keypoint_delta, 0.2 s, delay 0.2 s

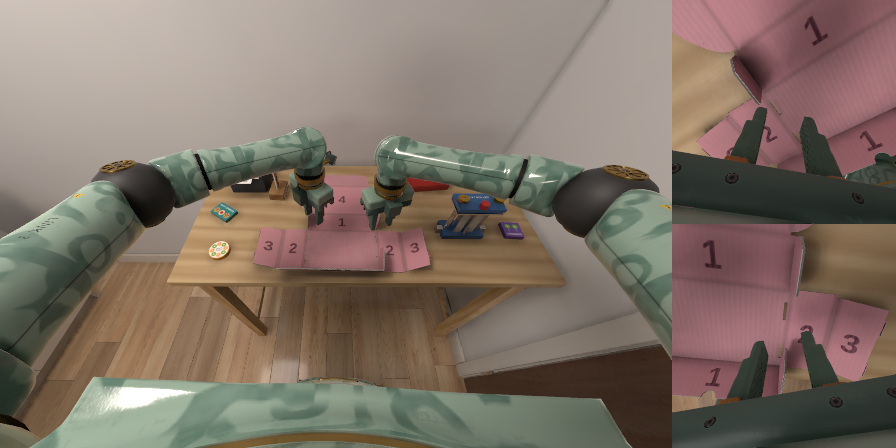R 117 489 372, 1 100 0, 95 -1 31, 36. L -60 492 401, -1 100 -3, 69 -1 -73, 36. Base. Head 2 53. Camera 1409, 0 80 60, 100 0 0

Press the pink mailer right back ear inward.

R510507553498501526504500489 L477494505517499519486499465 B500500500
